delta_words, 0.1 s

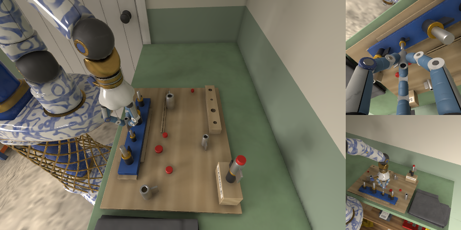R -156 406 327, 1 100 0, 89 0 46, 12, tips 0 -15 146, 12 7 146, -12 7 146. Base. Camera 1402, -3 76 65, 100 4 0

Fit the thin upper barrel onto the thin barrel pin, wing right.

R left 1 down 7 near 1 tipaway 1 cw 4 tipleft 1 close 12t500514493i481490488m518490488 B500500500
